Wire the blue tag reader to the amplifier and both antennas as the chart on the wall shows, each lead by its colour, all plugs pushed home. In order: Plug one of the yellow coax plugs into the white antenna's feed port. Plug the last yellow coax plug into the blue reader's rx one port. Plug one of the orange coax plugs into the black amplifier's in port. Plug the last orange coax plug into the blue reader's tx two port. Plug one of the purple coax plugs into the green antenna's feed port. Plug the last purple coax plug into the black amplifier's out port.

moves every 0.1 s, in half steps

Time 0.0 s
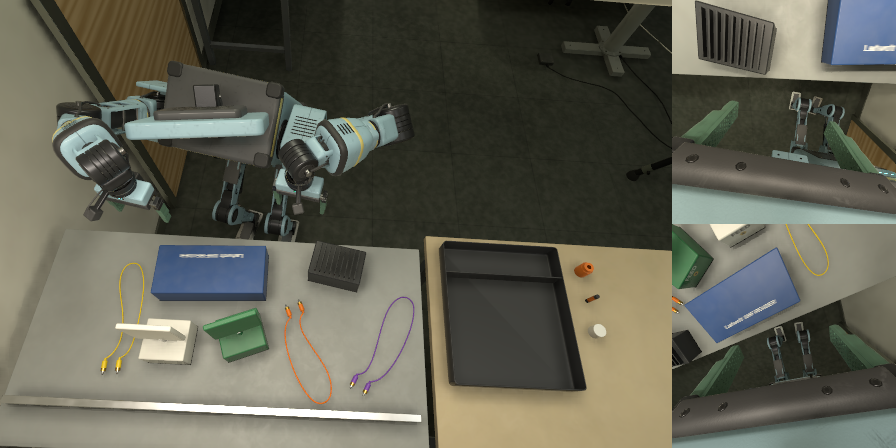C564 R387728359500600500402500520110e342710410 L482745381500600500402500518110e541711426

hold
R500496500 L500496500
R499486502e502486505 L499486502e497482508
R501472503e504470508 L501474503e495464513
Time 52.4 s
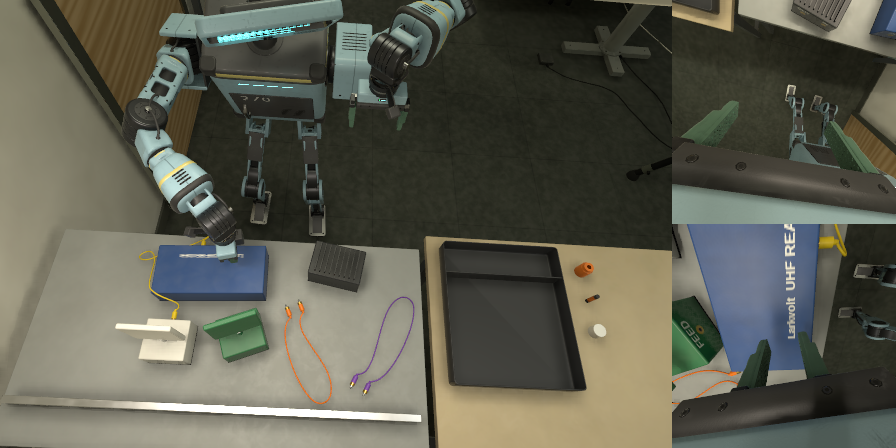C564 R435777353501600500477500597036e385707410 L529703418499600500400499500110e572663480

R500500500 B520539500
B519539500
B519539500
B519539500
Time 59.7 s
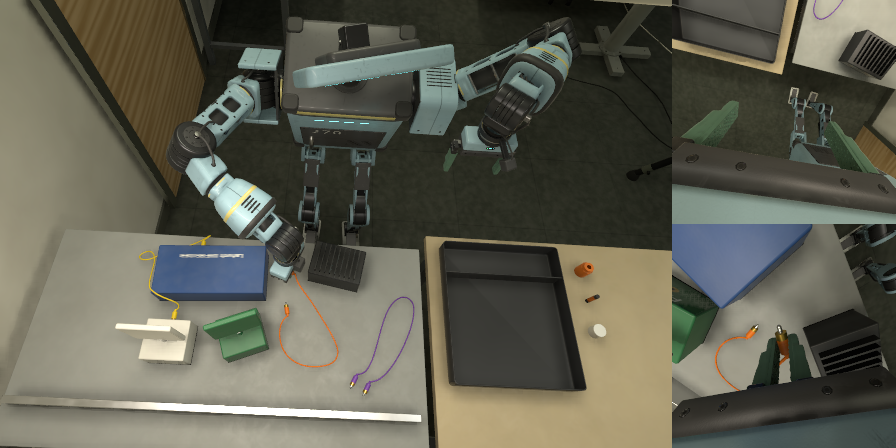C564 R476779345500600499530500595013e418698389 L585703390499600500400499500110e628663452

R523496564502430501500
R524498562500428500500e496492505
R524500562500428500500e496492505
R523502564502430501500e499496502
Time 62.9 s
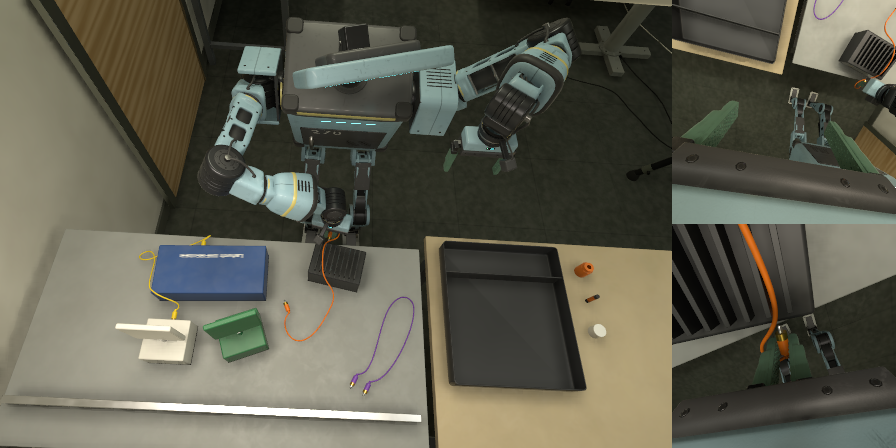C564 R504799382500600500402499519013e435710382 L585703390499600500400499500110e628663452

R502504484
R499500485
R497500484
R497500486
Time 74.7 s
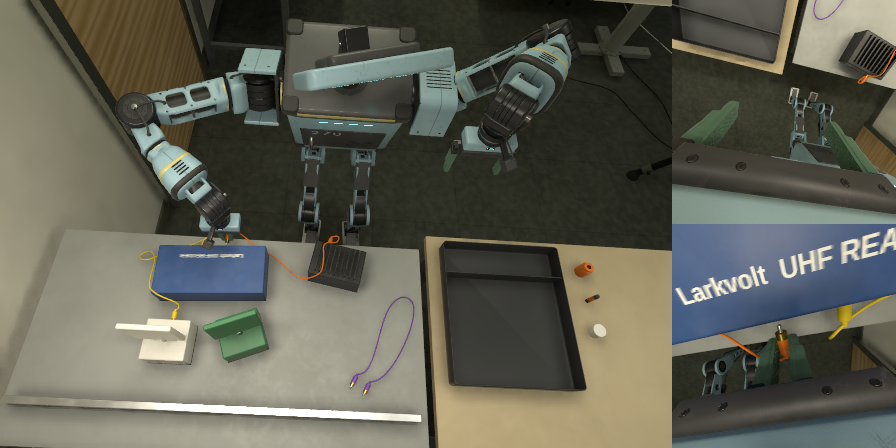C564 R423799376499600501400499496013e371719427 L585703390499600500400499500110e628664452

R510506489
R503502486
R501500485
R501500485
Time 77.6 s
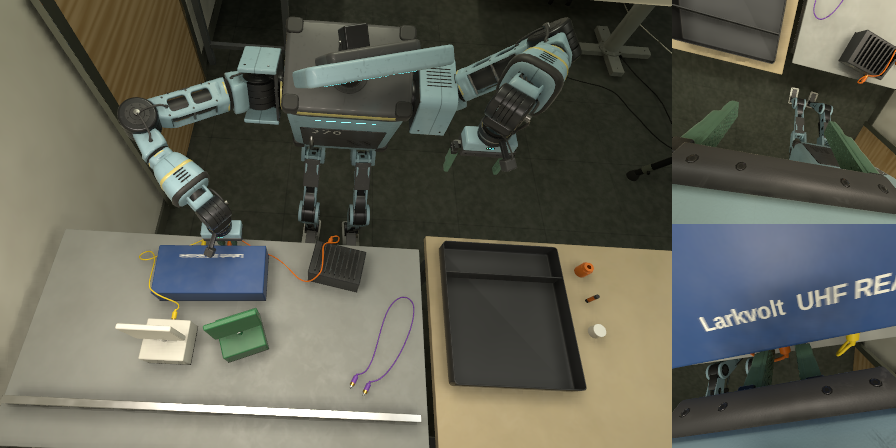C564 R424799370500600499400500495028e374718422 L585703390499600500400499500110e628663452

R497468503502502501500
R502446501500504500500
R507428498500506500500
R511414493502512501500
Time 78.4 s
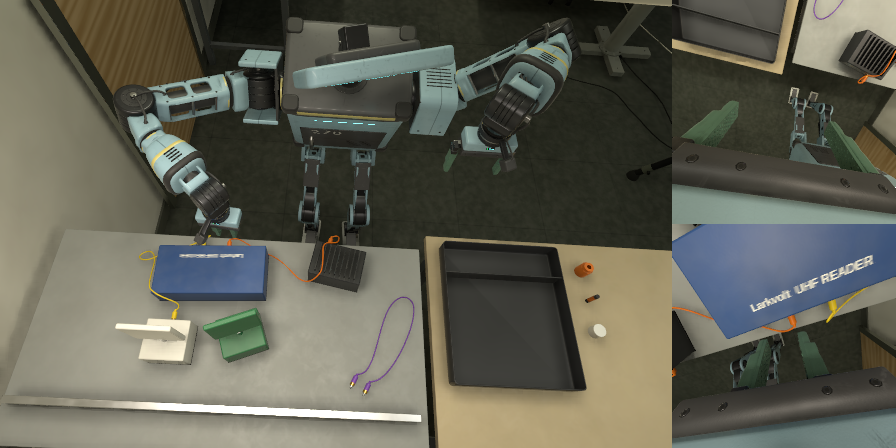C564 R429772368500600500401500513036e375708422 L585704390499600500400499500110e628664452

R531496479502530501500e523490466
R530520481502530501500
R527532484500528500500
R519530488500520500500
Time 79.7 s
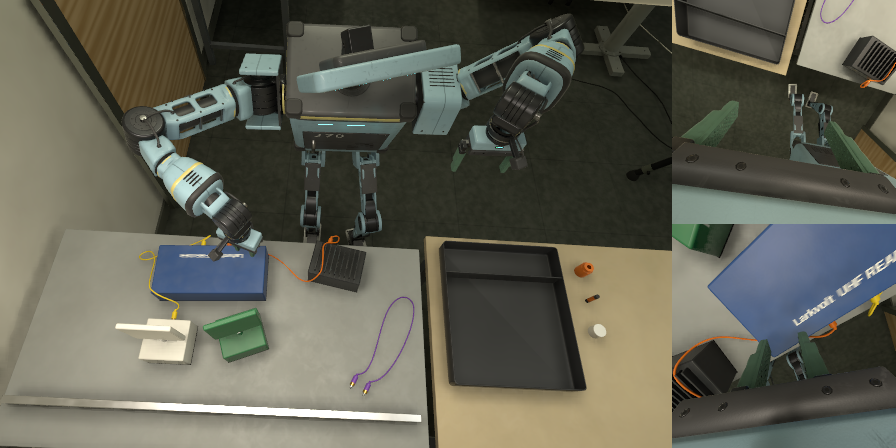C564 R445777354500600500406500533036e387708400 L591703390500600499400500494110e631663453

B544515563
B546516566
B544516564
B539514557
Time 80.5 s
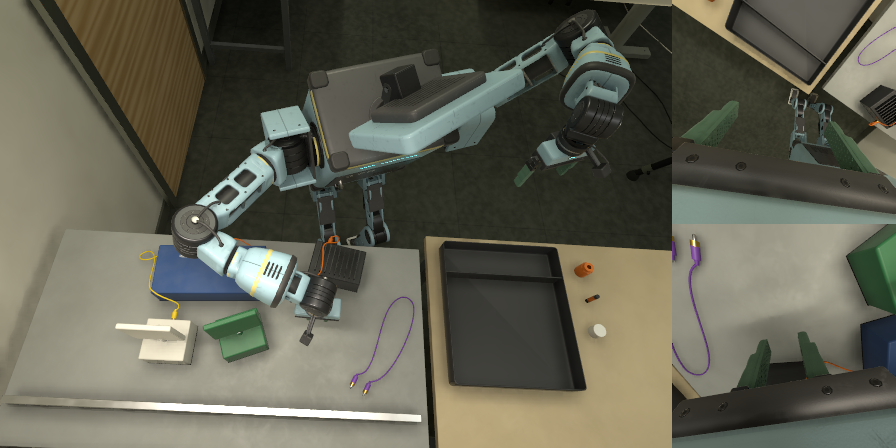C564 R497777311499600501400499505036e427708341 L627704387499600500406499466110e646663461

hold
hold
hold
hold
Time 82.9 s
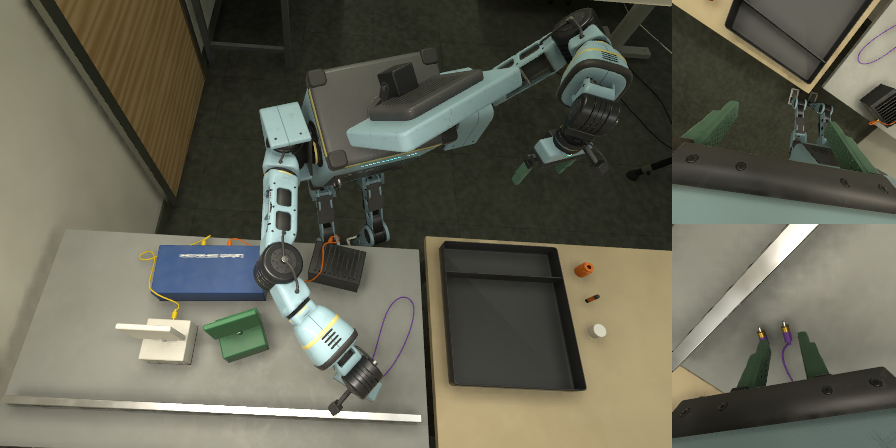C564 R523795271500600500412500547036e473722327 L625703388500600500406499466110e645663461

hold
hold
R502512505
R504526512
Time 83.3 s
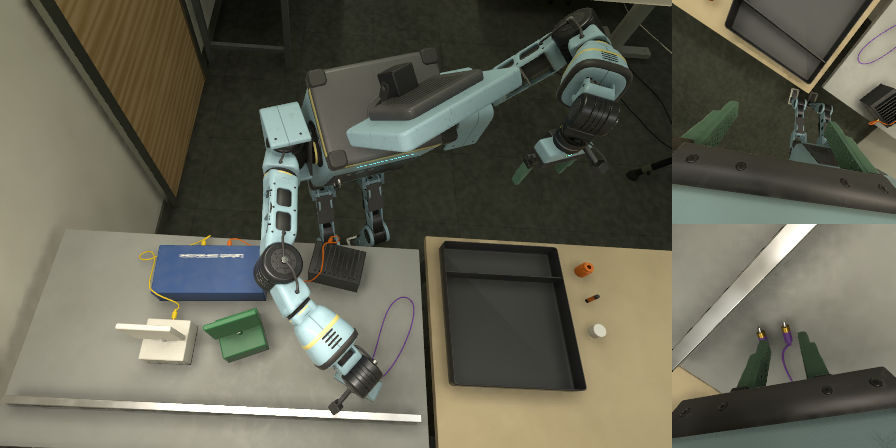C564 R524797272500600500412500547036e473723327 L626703388499600500406499466110e645663461

R506542517499500502500
R508550518
R506550513
R502540505
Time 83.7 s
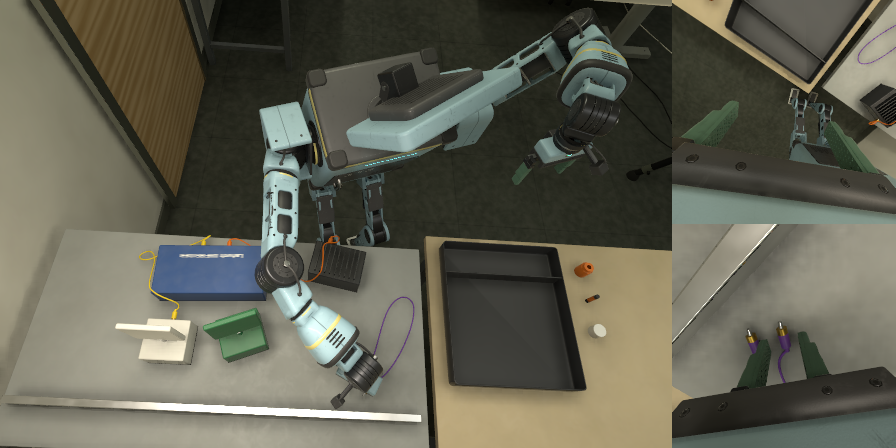C564 R525807275499600500412500547036e473727327 L626703388499600500406499466110e645663461

R500526500
R500512500
R500504500
hold
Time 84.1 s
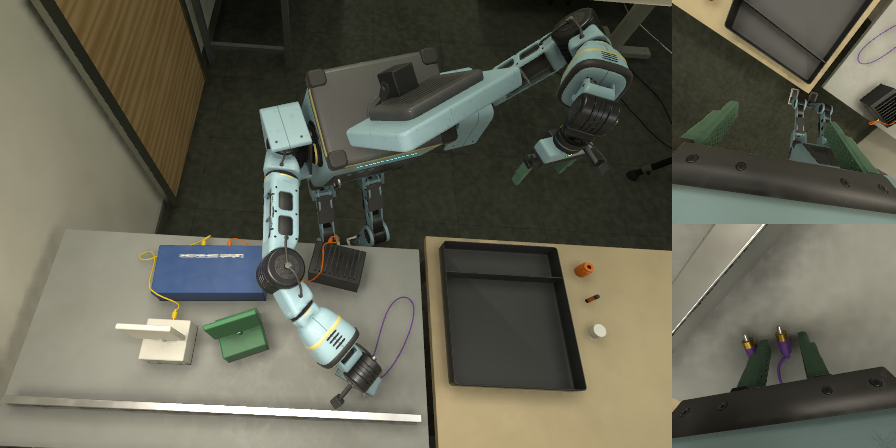C564 R525809275500600500412500547036e474729327 L626703388499600500406499466110e645663461

R500500500500500500464
hold
hold
R500500500
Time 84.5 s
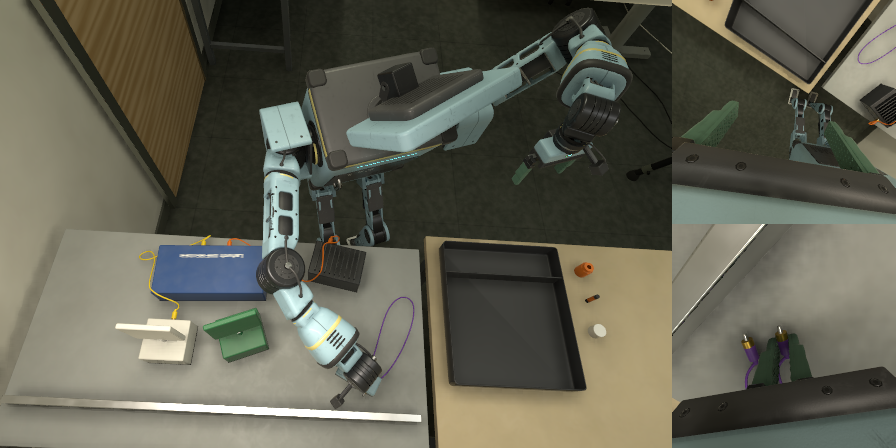C564 R525809275500600500412500547013e474729327 L626703388499600500406499466110e645663461

hold
hold
hold
hold
hold
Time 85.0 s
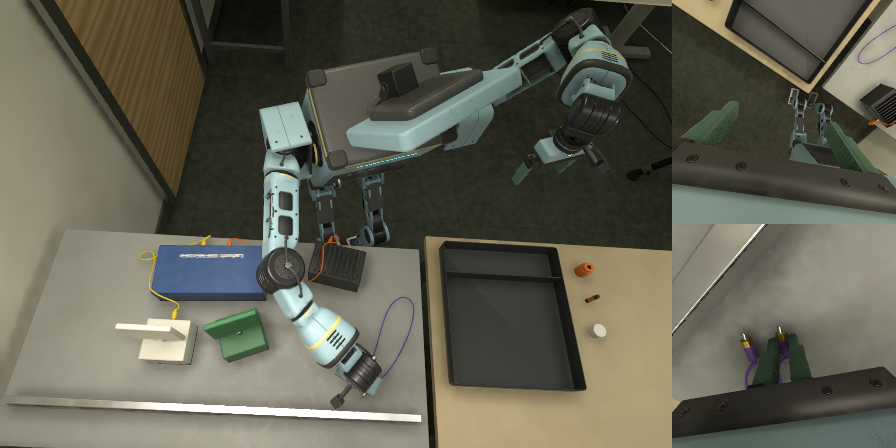C564 R525809275500600500412500547013e474729327 L626703388499600500406499466110e645663461

hold
R499488502
R497474503500498500500
R489456513500494500500e473462499
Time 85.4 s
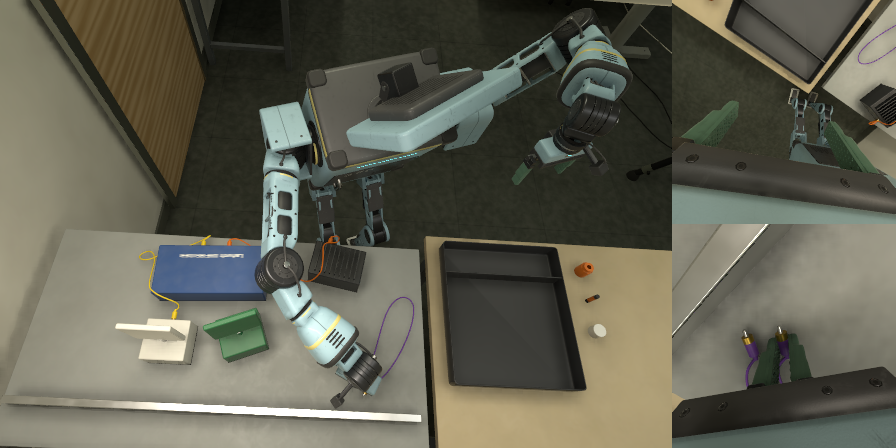C564 R525807275499600500411500546013e473728327 L626703388499600500406499466110e645663461

R477442528502490501500
R460436545502486501500
R448438560500480500500
R442440566500478500500
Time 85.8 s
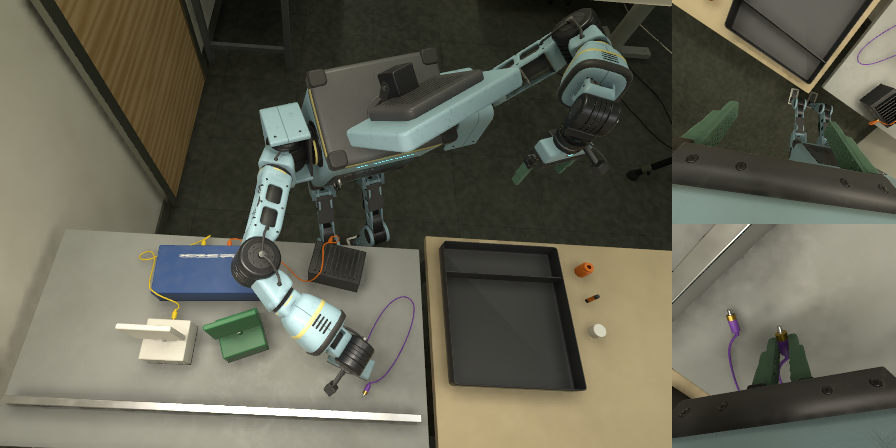C564 R517794284500600499407500537013e458716328 L626703388499600500406499466110e645663461

R440444570502476501500
R439454573504476501500
R436466575502474501500e415476535
R433482578502474501500e413484540
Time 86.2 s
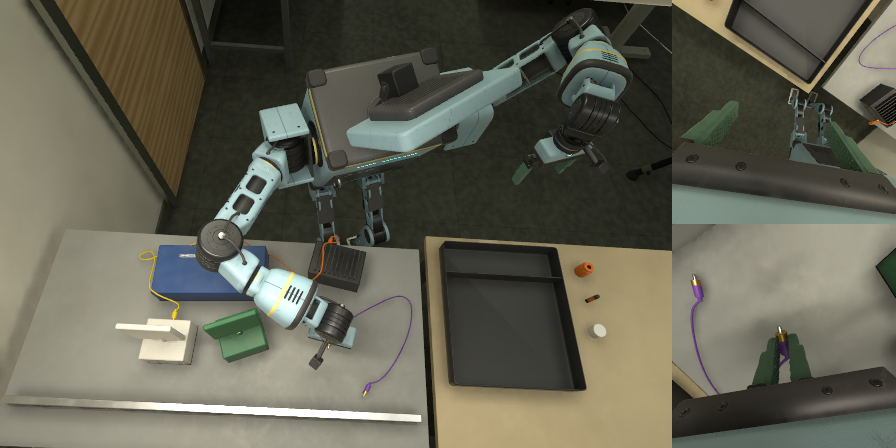C564 R504784299500600499402500520013e439710334 L626703388499600500406499466110e645663461

R430494581502472501500e414500543
R426500579502472501500e414510549
R423500576502472501500e413514558 Le500498500
R419500570502472501500e413518568
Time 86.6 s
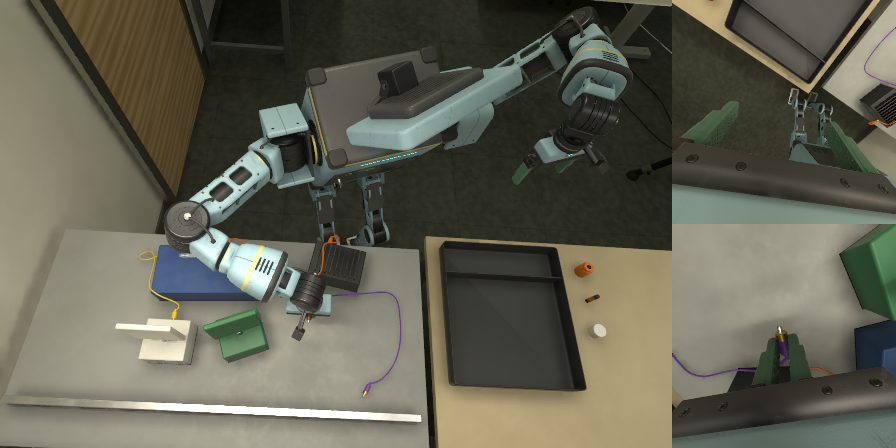C564 R489782316500600499400500499013e420711345 L625703388499600500406499466110e645663461

R413502564502472501500e416530573
R408500554502472501500e418538585
R405500544500472500500e422542591
R405502531502472501500
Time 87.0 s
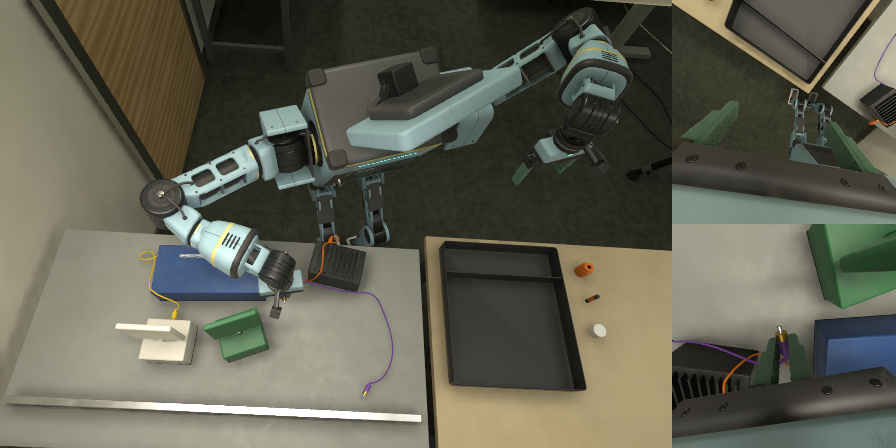C564 R470783328500600500402500478013e402719363 L625703388499600500406499466110e645663461

R411500516499476502500
R432500505499482502500
R455500501501488503500
R477500498502494501500
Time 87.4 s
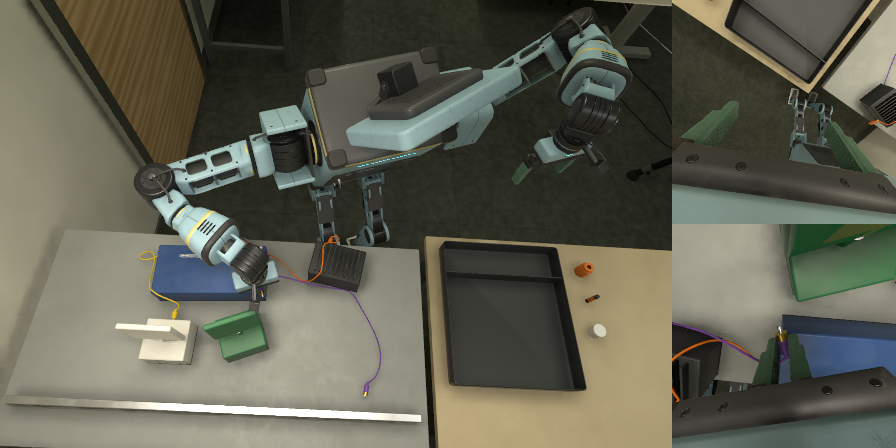C564 R455783331500600500407500464013e394726377 L625703388499600500406499466110e645663461

hold
hold
hold
hold
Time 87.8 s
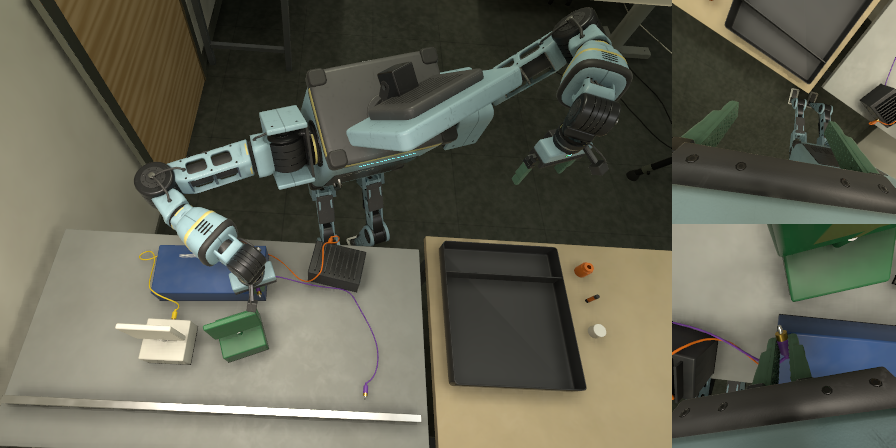C564 R454783330500600500407500464013e393726378 L626703388499600500406499466110e645663461

hold
hold
hold
hold
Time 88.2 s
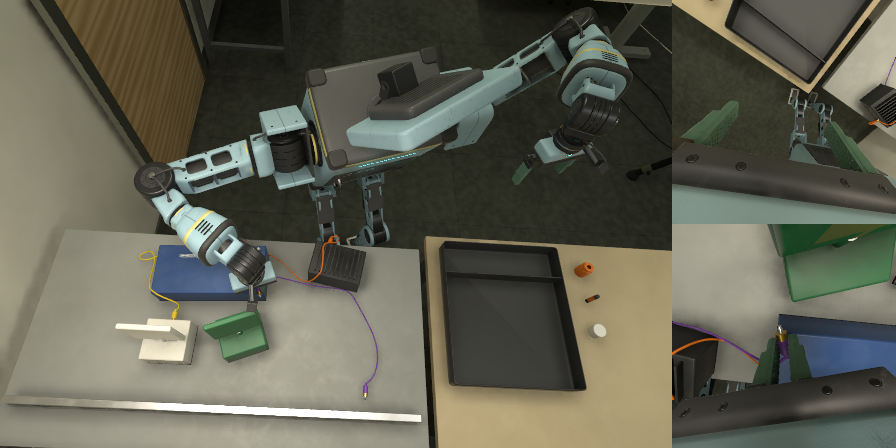C564 R454783330500600500407500464013e393726378 L626703388499600500406499466110e645663461

hold
hold
hold
hold
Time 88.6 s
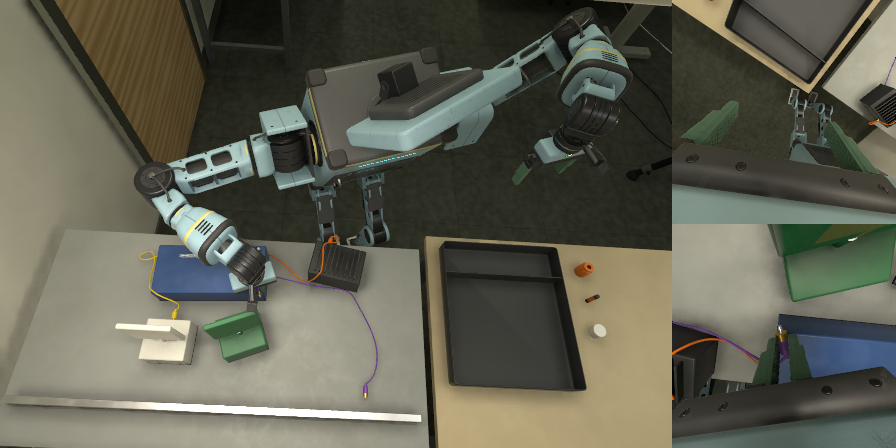C564 R454783330500600500407500464013e393726378 L626703388499600500406499466110e645663461

hold
hold
hold
hold
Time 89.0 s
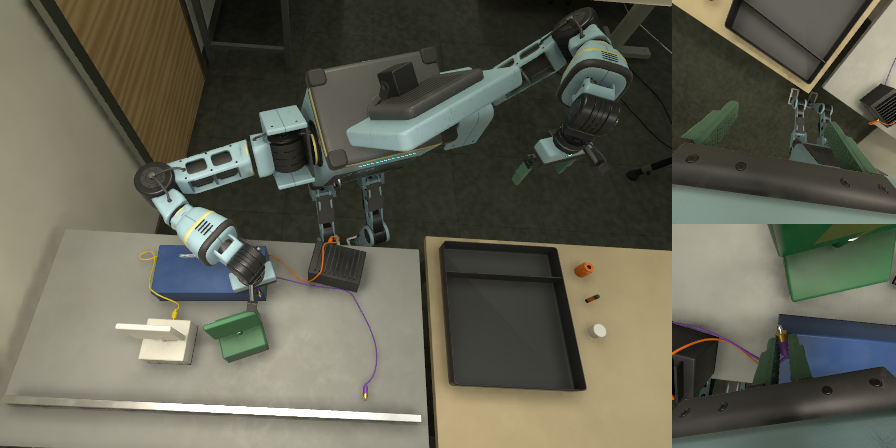C564 R454783330500600500407500464013e393726378 L626703388499600500406499466110e645663461

hold
R494500498500508500500
R486502493500516500500
R477502487500526500500
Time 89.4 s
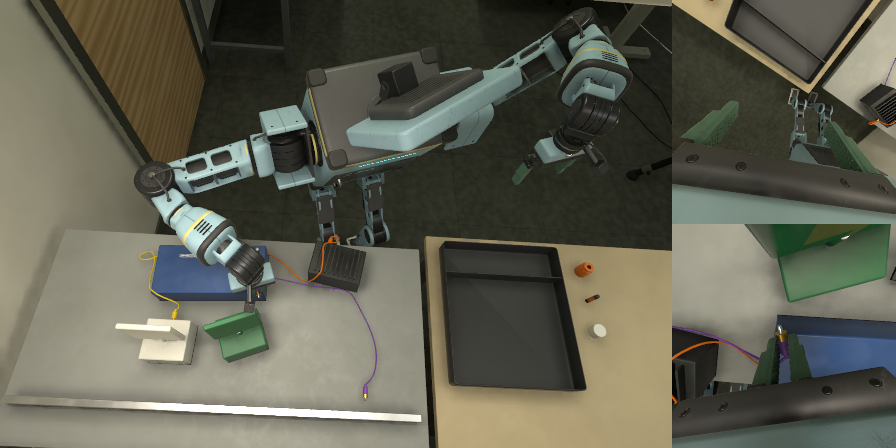C564 R452783330500600500405500469013e393726379 L626703388499600500406499466110e645663461

R471504485500534500500
R469504485499536502500
R469504485499536502500
R469502485500536500500
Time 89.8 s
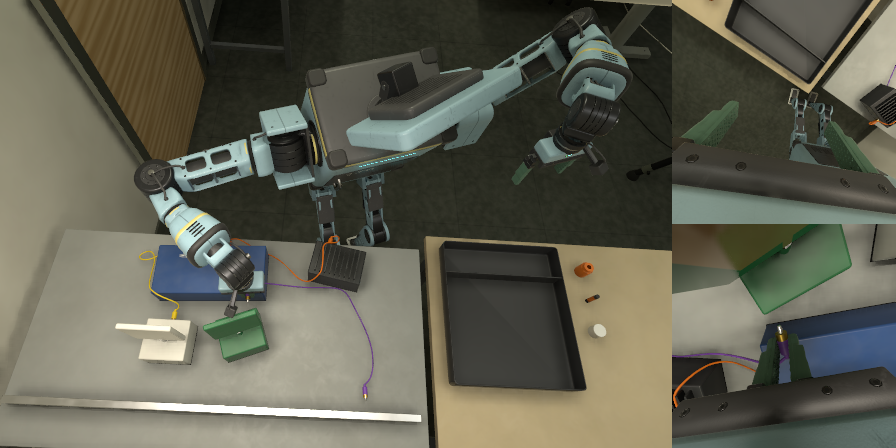C564 R446784327500600500400500495013e392727381 L625703388499600500406499466110e645663461

R468504484500538500500
R468504484499538502500e497512514
R469504485499536502500
R473508486500534500500
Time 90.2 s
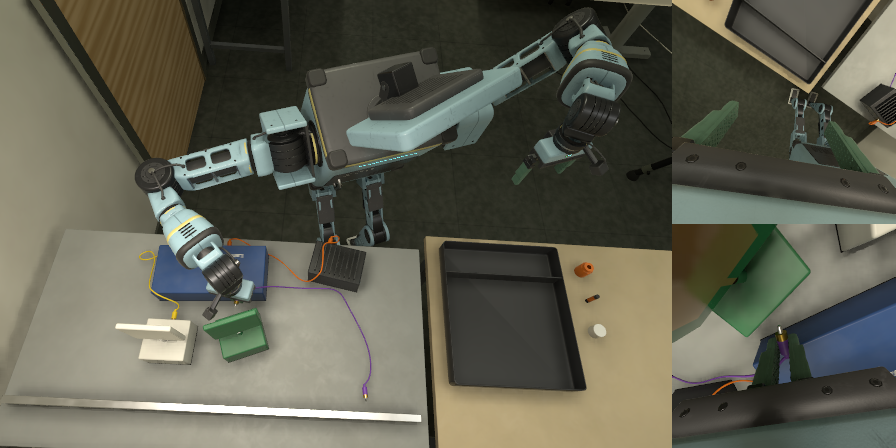C564 R439785323499600500403499523013e392729383 L626703388499600500406499466110e645663461

R476518489500530500500
R486534493498520499500
R495546496500512500500
R497550497500508500500
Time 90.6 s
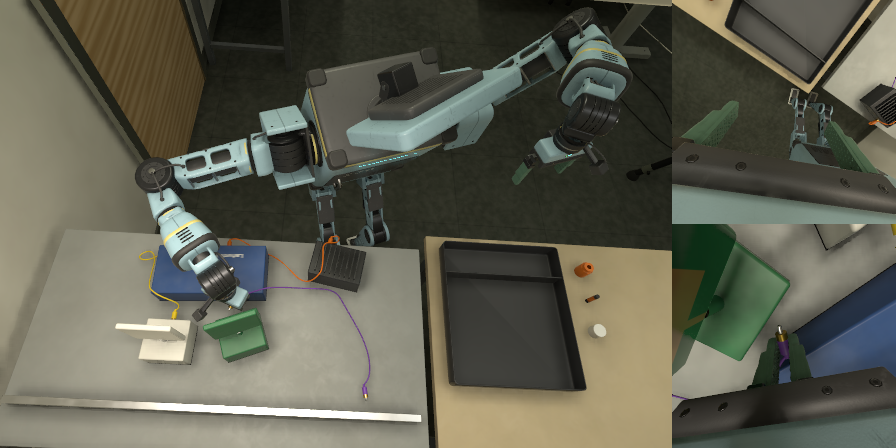C564 R436791322500600500408500538013e391729384 L625703388499600500406499466110e645663461

R499548497
R500538500500496500500
R502524501500488500500
R504512501500478500500
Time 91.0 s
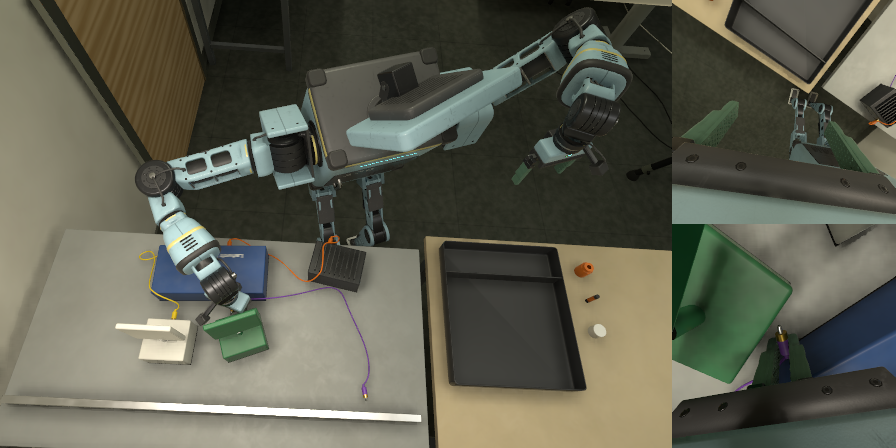C564 R436799321500600501407499536013e392729382 L625703388499600500406499466110e645663461

R504504501498468499500
R504500501498464499500
R504500501500462500500
R504498501500462500500
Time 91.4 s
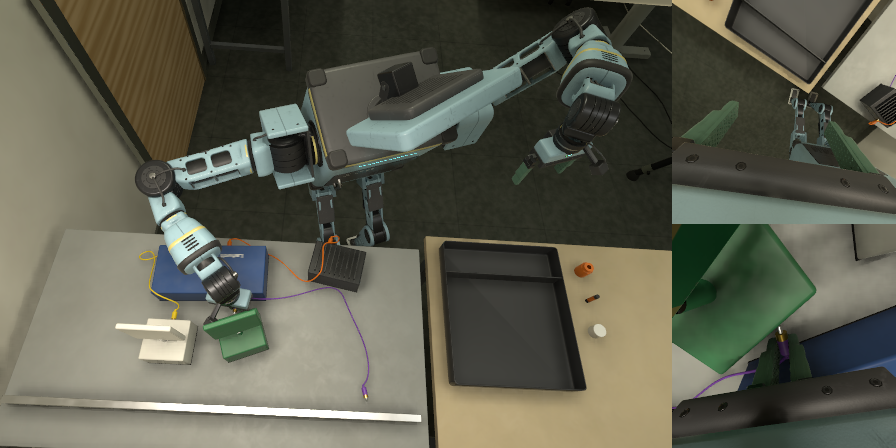C564 R437800322500600500401500511013e392729382 L625703388499600500406499466110e645663461

R502498501500464500500
R499500502500464500500
R499502502500462500500
R498500499500464500500
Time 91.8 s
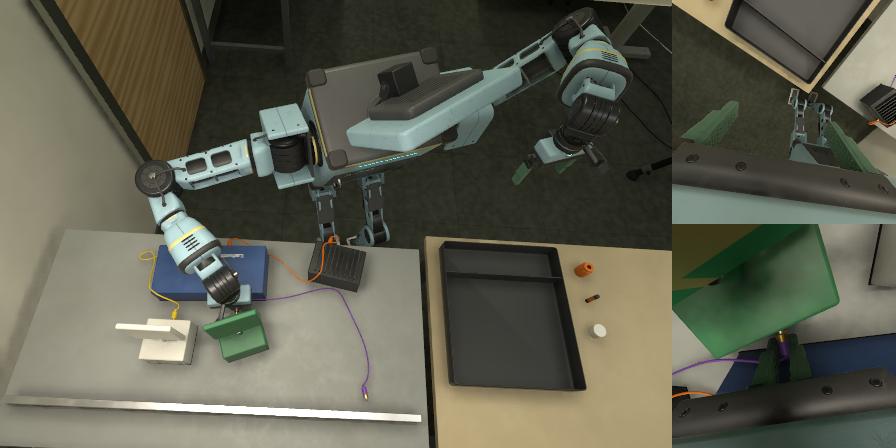C564 R437800322500600500401500483013e392729382 L626703388499600500406499466110e645663461

R497500497500466500500
R498500493500474500500
R499500491500484500500
R502500488
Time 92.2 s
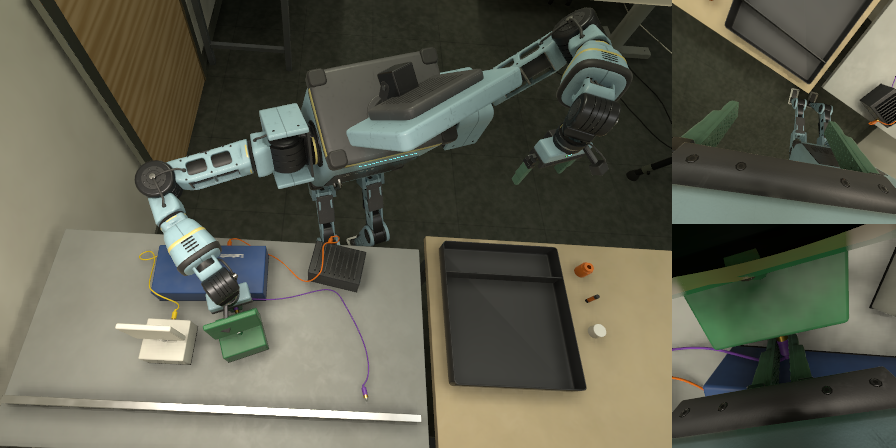C564 R436800321500600500407500464013e392728381 L626703388499600500406499466110e645663461

R505500487
R508500484
R509502482
R509502482
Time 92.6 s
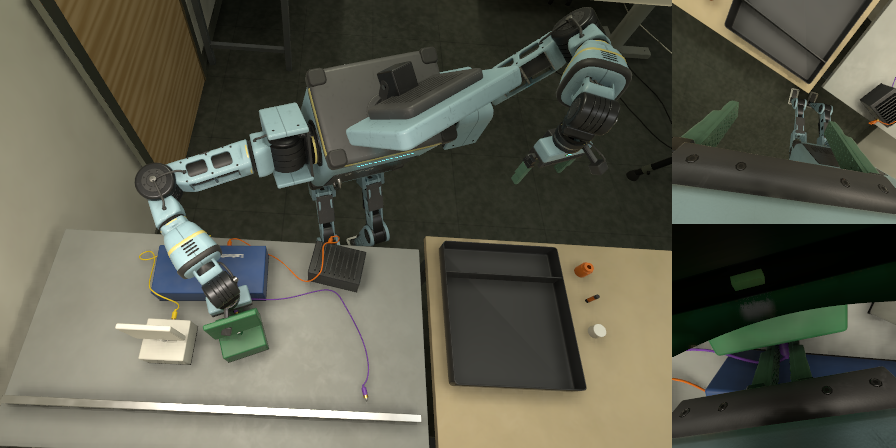C564 R437800319500600501407500464013e393727378 L625703389500600500406499466110e645663461

R508502484
R507502488
hold
R507502488496500499500
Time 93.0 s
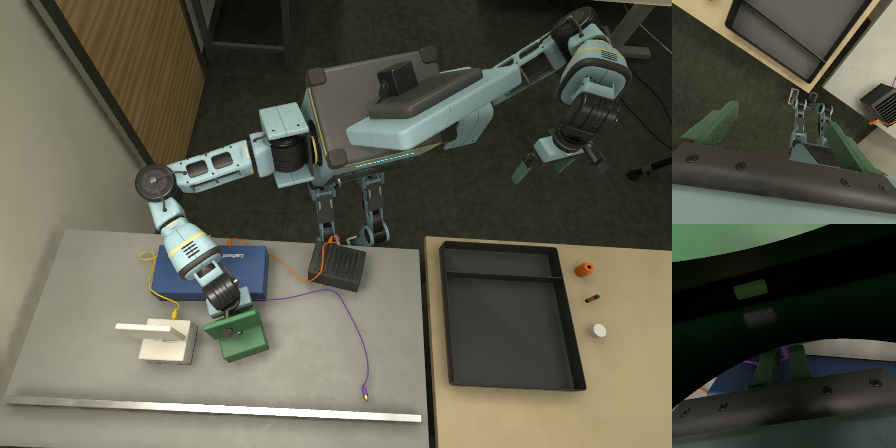C564 R437800318499600501407500464013e394727377 L625703389500600500406499466110e645663461

hold
hold
R505502491
R503502497
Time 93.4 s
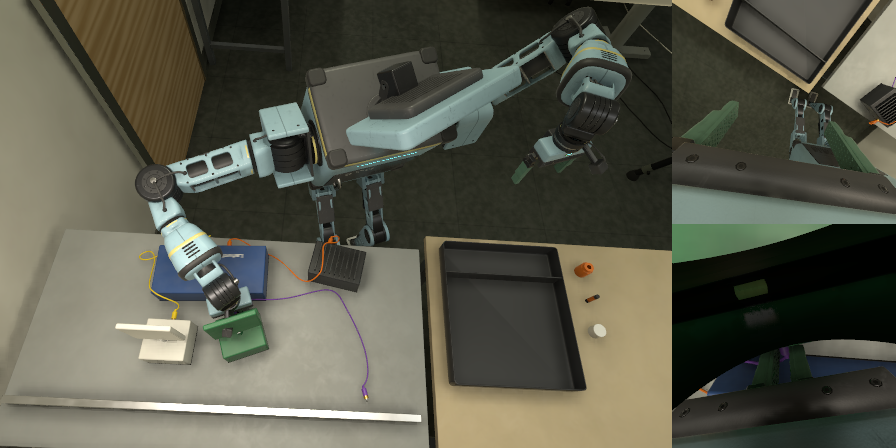C564 R437800318499600501407500464013e394727377 L625703389499600500406499466110e645663461

R502502501
R501502503
hold
R501500503
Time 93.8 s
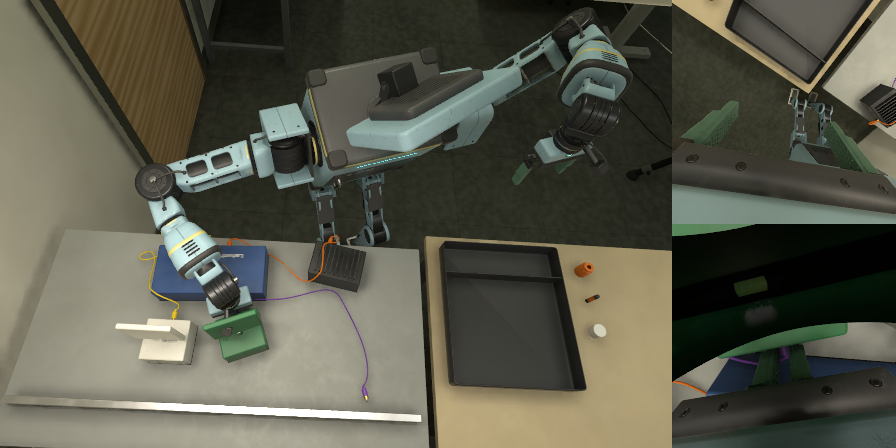C564 R437800318500600500407499464013e393727379 L626703388499600500406499466110e645663461

hold
hold
hold
R501500504500500500514
R501500504500500500513
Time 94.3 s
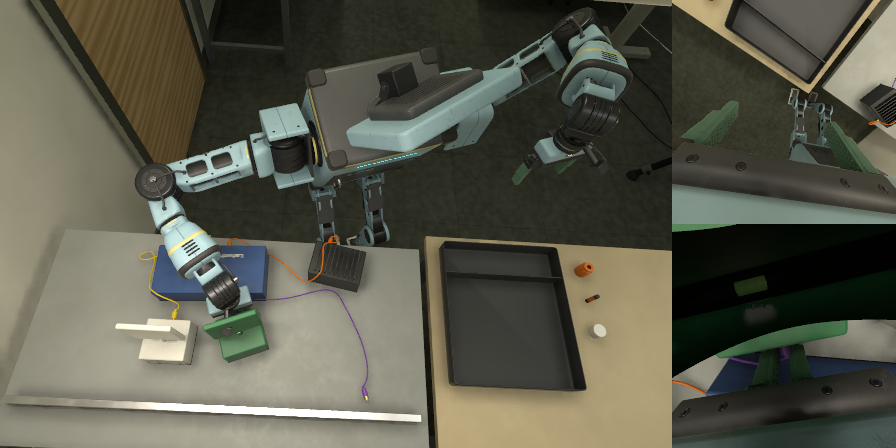C564 R437800318500600499407499464013e393727379 L625703388499600500406499466110e645663461

hold
R500500500
R500498500500500500510
R500488500
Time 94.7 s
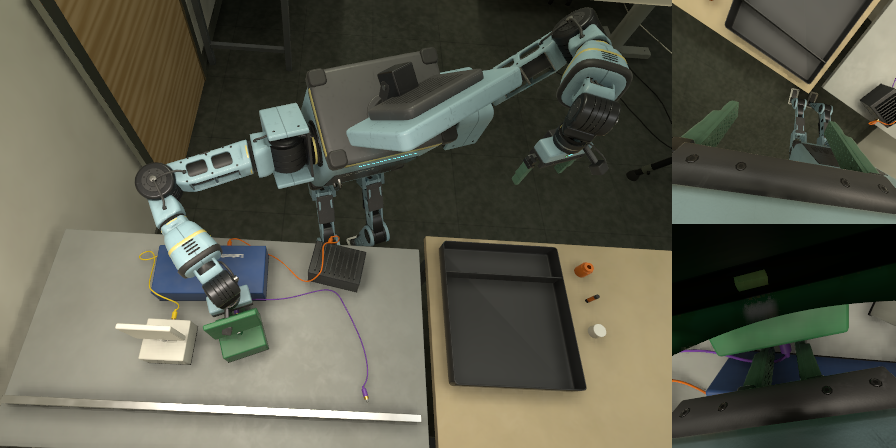C564 R437800319500600499407499464026e393727379 L626703388499600500406499466110e645663461

R504474501
R516456508
R530442517
R551440529502502501500
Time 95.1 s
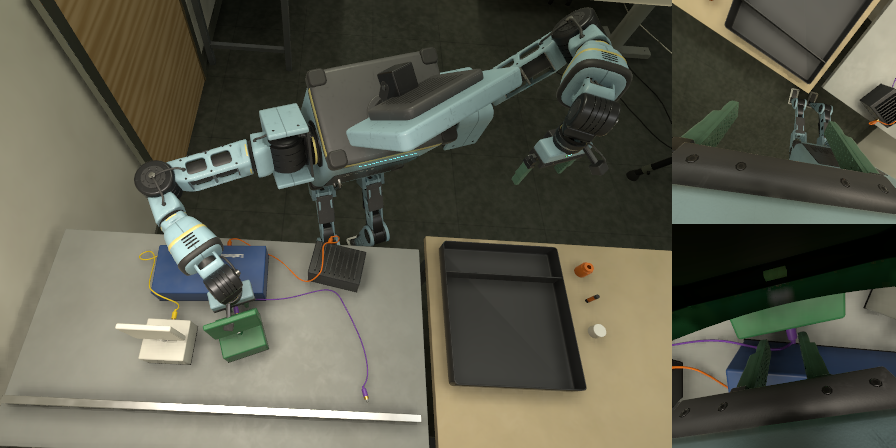C564 R440791321500600499407499464036e393727380 L625703388499600500406499466110e645663461

R570444541
R583448545
R585450546
R585450546
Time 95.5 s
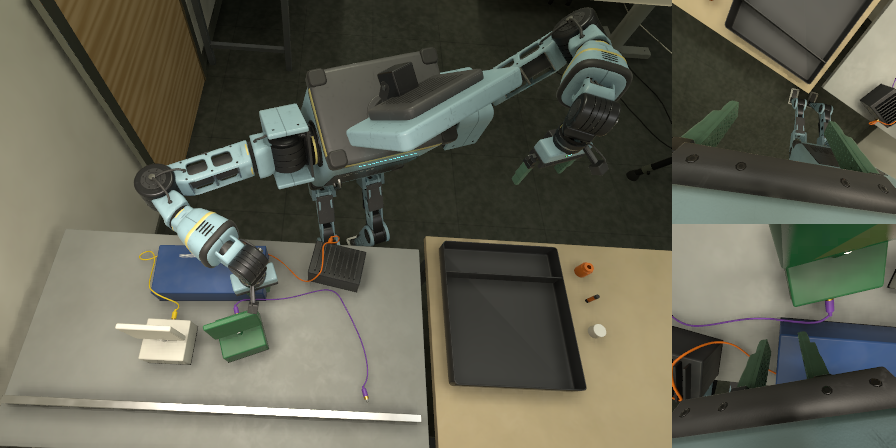C564 R457779330499600499406499465036e395724375 L626703388499600500406499466110e645663461

R584452544e530464447 Le500500500
R584462522503502499500
R581470494
R578484461
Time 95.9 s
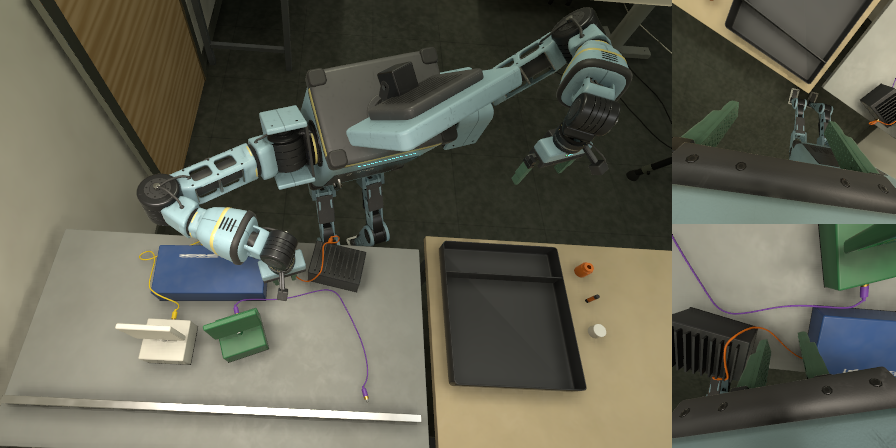C564 R475770334499600500406499466036e403715361 L625703388500600500406500466110e645663461

R573494433500502500500
R573500418e575468429
R572500414e578468437
R570500413501502498500e583474443
